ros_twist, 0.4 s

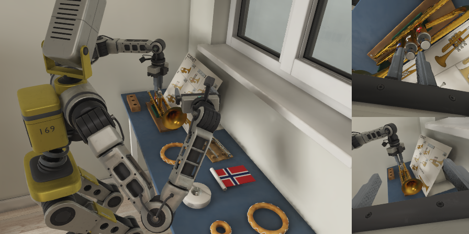R 397 -205 348, 42 91 -7, 91 -42 2, 110. L 486 235 161, 0 0 -100, 91 42 -1, 22. Base. Camera -103 -907 763, 45 73 -52, 86 -51 2

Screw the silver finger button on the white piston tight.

right_twist: {linear: {x: 0.000, y: 0.000, z: 0.000}, angular: {x: 0.00, y: 0.00, z: 0.00}}
right_gripper: {position: 0.110}
left_twist: {linear: {x: -0.001, y: 0.001, z: 0.001}, angular: {x: 0.01, y: 0.00, z: 0.04}}
left_gripper: {position: 0.022}
cmd_vel: {linear: {x: 0.000, y: 0.000}, angular: {z: 0.000}}
